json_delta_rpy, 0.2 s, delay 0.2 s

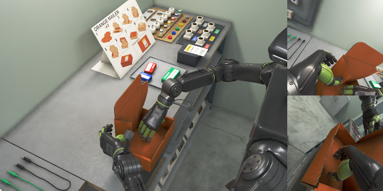R 464 -40 838, 21 0 -98, 7 100 2, 55, tips 15 12 125, 21 81 125, 4 82 125, -12 83 122, -27 84 109. L 531 107 981, 18 -91 -37, -98 -20 0, 55, tips 15 -10 125, 21 -79 125, 4 -80 125, -12 -79 122, -27 -81 109. Base. Camera 119 696 1797, 34 -66 -67, -89 -46 0

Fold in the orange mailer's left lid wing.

{"right": {"position": {"x": 0.3, "y": -0.1, "z": -0.2}, "grip": 0.61}, "left": {"position": {"x": 2.4, "y": -7.9, "z": -1.2}, "rotation": {"roll": -0.2, "pitch": 0.3, "yaw": -3.4}, "grip": 0.10, "thumb": {"thumb_x": -0.5, "thumb_y": -0.6, "thumb_z": -0.5}, "index": {"index_x": 0.0, "index_y": 4.6, "index_z": -1.7}, "middle": {"middle_x": 0.0, "middle_y": 5.3, "middle_z": -0.7}, "ring": {"ring_x": 0.0, "ring_y": 5.1, "ring_z": 0.0}, "little": {"little_x": -0.1, "little_y": 5.4, "little_z": 0.0}}}
